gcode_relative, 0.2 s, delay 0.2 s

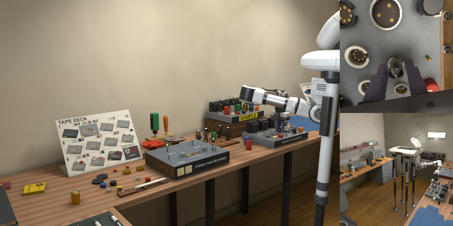R 605 -194 80, 0 0 -100, -100 -2 0, 29. Base. Camera -560 1444 610, 81 -55 -21, -57 -82 -3

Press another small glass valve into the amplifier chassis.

G91 G1 X0.8 Y0.5 Z21.0 A0.0 B-0.1 C0.5 S29.3
